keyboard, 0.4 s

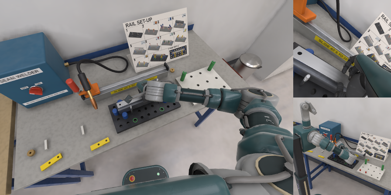R -23 608 364, -1 100 1, -37 -1 93, 14, tips 18 27 107, 19 67 109, 7 45 63, -10 43 56, -22 41 51. Base. Head -9 59. Camera 701, 0 86 51, 100 0 0

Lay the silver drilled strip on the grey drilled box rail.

> f9 e1 x14 thumb 1 0 0
